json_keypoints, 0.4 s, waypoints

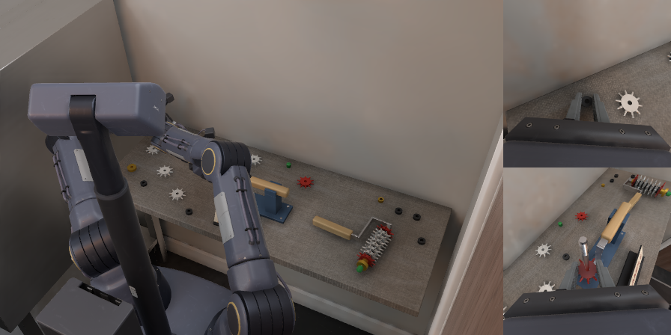R 510 134 98, 39 -57 -72, -81 -58 2, 33. L 687 404 16, 58 -34 -74, -51 -86 0, 20. Base. Camera -430 -478 1192, 63 36 -69, 46 -89 -4
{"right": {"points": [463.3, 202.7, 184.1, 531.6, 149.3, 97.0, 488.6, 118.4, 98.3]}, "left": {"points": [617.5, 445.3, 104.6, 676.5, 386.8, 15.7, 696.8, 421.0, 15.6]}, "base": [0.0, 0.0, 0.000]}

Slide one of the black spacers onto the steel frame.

{"right": {"points": [463.0, 198.1, 146.1, 518.4, 138.5, 57.3, 502.0, 126.7, 57.3]}, "left": {"points": [617.5, 445.1, 104.4, 681.5, 395.1, 15.5, 691.8, 412.4, 15.4]}, "base": [-0.2, 0.8, 0.001]}
